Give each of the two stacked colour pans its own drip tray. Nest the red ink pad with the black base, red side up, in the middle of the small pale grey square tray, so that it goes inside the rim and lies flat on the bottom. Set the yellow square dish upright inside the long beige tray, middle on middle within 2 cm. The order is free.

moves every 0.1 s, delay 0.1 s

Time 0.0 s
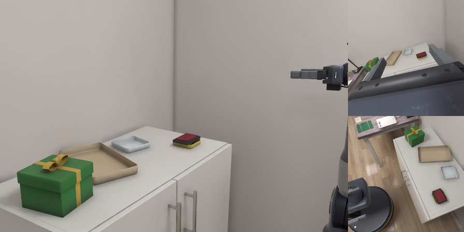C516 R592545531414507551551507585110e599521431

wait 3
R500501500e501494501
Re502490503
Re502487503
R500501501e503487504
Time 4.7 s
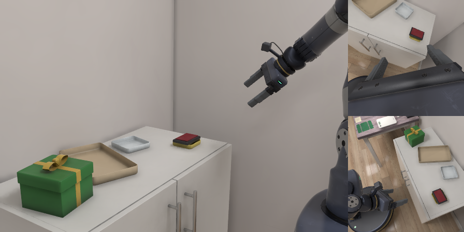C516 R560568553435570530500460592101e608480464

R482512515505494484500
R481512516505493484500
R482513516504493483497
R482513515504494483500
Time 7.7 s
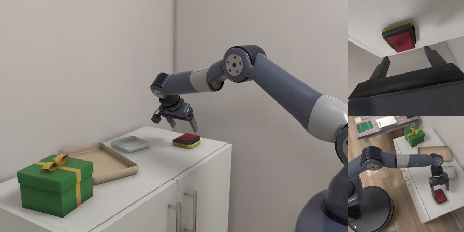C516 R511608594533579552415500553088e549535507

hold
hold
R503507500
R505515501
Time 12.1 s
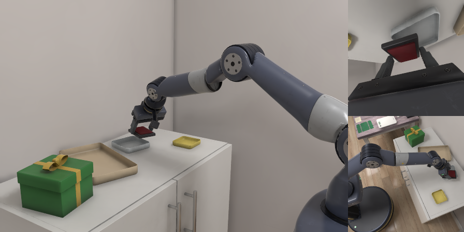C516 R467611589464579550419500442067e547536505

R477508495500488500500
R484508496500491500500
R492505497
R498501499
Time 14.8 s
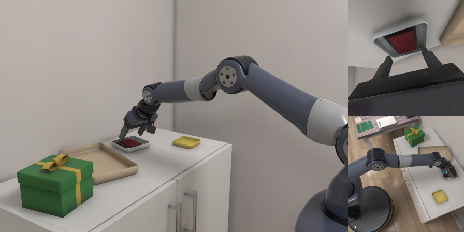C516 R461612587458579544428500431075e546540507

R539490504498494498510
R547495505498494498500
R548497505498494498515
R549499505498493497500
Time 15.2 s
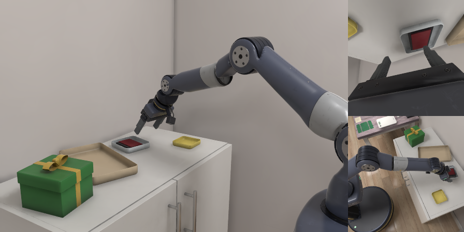C516 R477609589456581539433500425089e554529508

R550500506498493497512
R549501505498494498500
R548503505498495498500
R545505505499495498500
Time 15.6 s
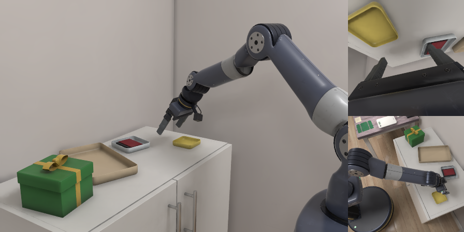C516 R501610592455584532442500419106e568519512

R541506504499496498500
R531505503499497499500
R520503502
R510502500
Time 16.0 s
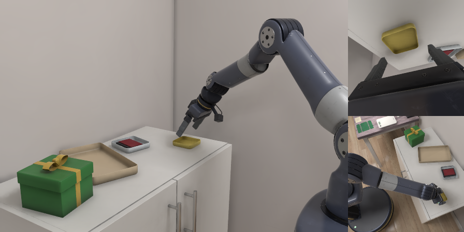C516 R514613594455585529446500416106e575517514

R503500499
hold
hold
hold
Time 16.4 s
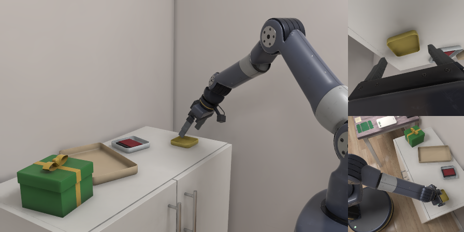C516 R515613594455585529446500416106e575517514

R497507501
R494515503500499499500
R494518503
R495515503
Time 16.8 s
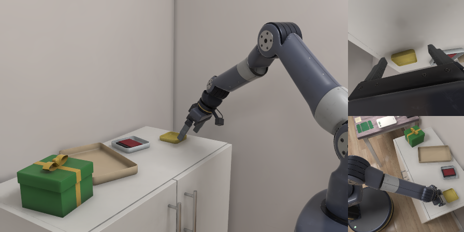C516 R513618596456585528446500416106e573521516

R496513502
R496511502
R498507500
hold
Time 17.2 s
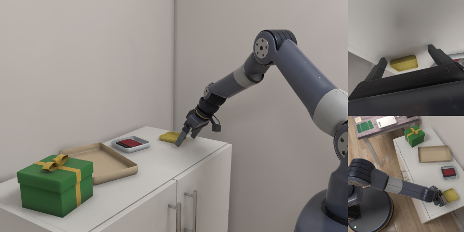C516 R511623597456585528446500416106e571525518

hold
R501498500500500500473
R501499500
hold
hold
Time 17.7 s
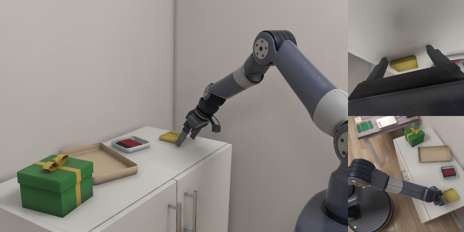C516 R511623597456585528446500416090e571526518

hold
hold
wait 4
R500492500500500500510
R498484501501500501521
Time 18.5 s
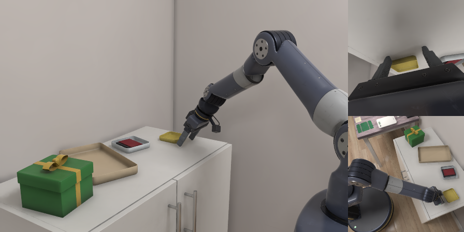C516 R511623597456585528446500416079e571525518

R493480508
R488480516501500502514
R484485522501500502500
R483489523502500503500
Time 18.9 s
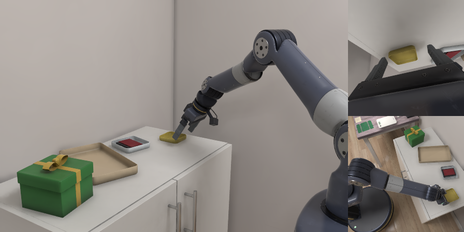C516 R508616600454584529446500416104e571526518

R486493518
R491495512501500502500
R496497506
R500498501501500500503
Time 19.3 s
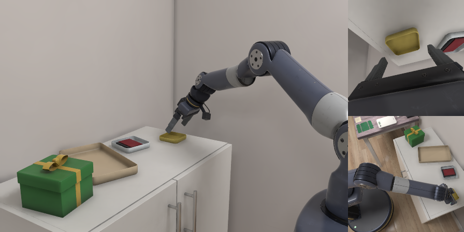C516 R501613609452582531446500416104e569534522

hold
R500499499500500500500
hold
hold
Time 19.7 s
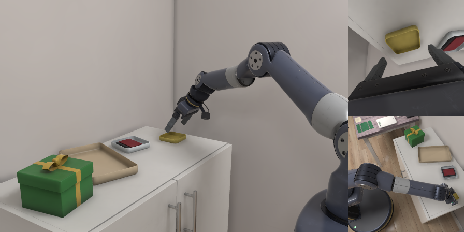C516 R501613609452582531446500416107e568534522

hold
R498507501
R496515502
R496518502
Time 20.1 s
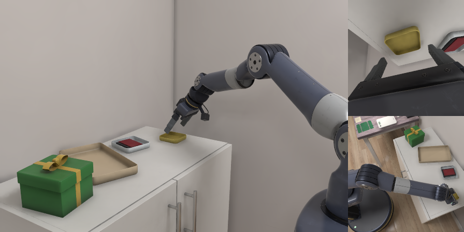C516 R501615609452582531446500416107e568535522

R496515501
R496513502
R497511502
R499505501
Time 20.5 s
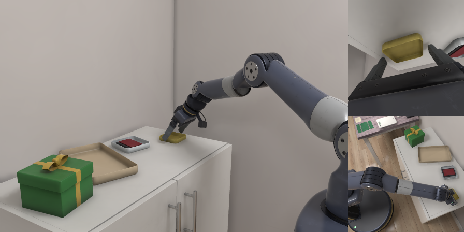C516 R499622611452582531446500416107e566542524

R500501499
hold
R500499499500500501472
hold
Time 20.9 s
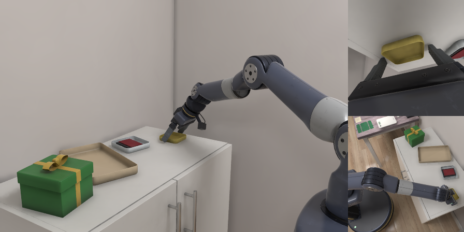C516 R498623611451582531446500416103e566543524

hold
hold
hold
hold
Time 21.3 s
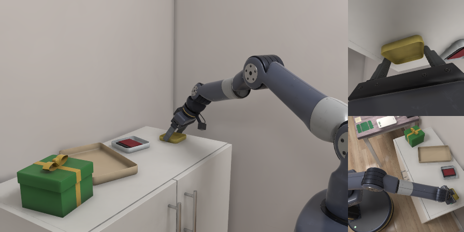C516 R499623611451582531446500416084e566543524

R501499499500500500493
R501499499500500500504
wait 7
R500500499
hold
hold
R500490499
R500480498
R496471494
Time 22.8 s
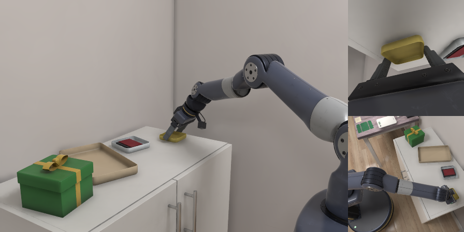C516 R498621611451582531446500416084e566542524

R491472488
R480478477500499500500
R472489467
R467494462501499500500
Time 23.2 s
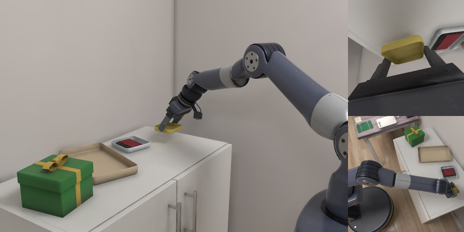C516 R490611601451582530447500415084e563532518

R466495462500498500500
R466496462
R466496462500499500500
R467497461500499500500
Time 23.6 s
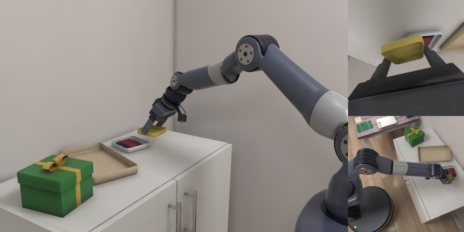C516 R475609584451582530449500414084e556527509

R467496461500498500500
R467496462
R467496462500499500500
R466496462500499500500
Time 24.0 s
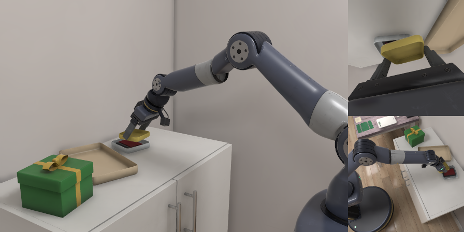C516 R461608568450582529450500413084e549525500

R466496462500498501500
R467497462
R467498462500499500500
R470504466500499500500
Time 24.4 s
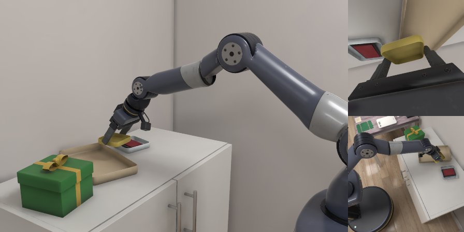C516 R446607551450582528452500412084e542527492

R474509470
R481511478
R489510486500499500500
R496505494
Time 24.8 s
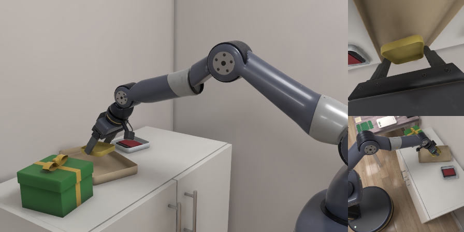C516 R437612540449582527453500412084e537532487

R500501499
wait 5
R501499501
hold
hold
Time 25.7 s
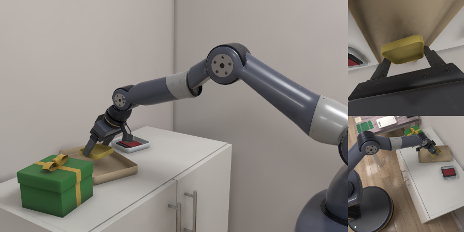C516 R437612540449582527453500412084e536533488

hold
R501505500
R501511500
R501515500
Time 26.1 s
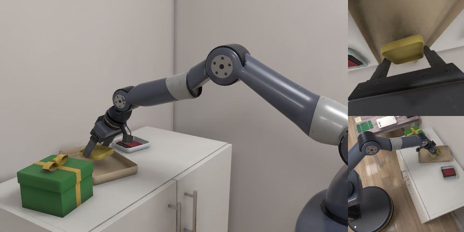C516 R437615541449582527453500412084e536534488

R502515500
R502514500
R501511500
R501507499
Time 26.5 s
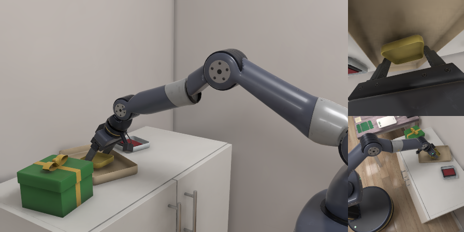C516 R437621541449582527453500412084e535537489

hold
hold
hold
R501498500500500500513
hold
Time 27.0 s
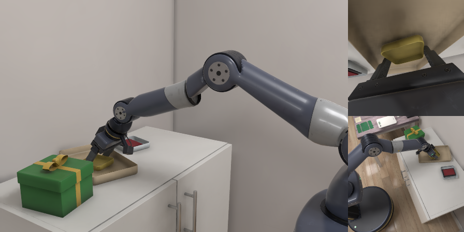C516 R437622540449582527453500412084e535537488

hold
hold
hold
hold
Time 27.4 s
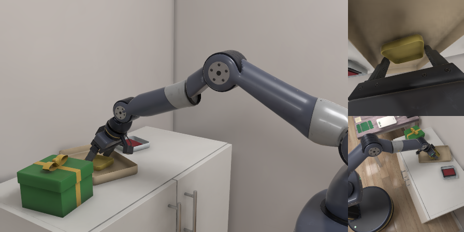C516 R437622540449582527453500412098e535537488

hold
hold
R502494500
R503484499
R507474497
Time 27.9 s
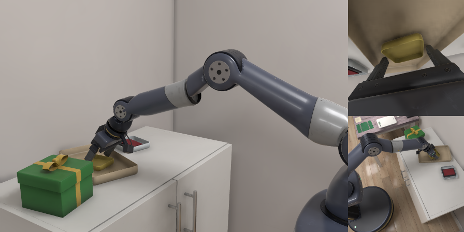C516 R437619540449582527453500412097e535535488

R511466494
R517461491
R521459489
R520465489
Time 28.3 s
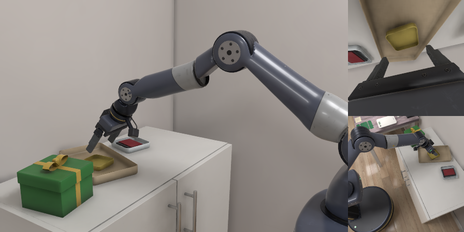C516 R444603537449582527453500412097e542520484

R515474492
R509485496
hold
hold
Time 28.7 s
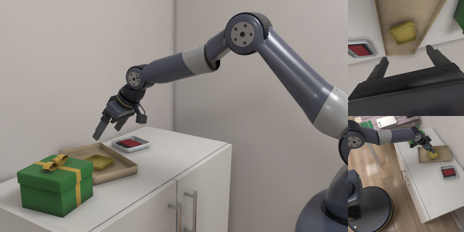C516 R448596535449582527453500412097e547513482

hold
R501499499
hold
hold
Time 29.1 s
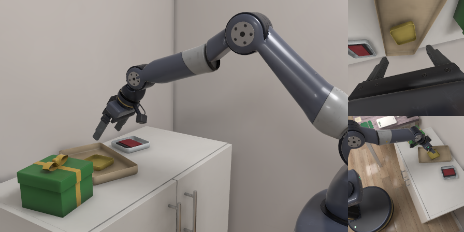C516 R448596534449582527453500412097e547513482

hold
hold
hold
hold
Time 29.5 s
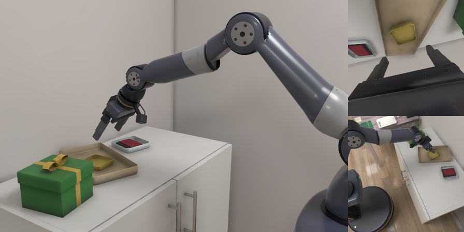C516 R448596534449582527453500412097e547513482

done
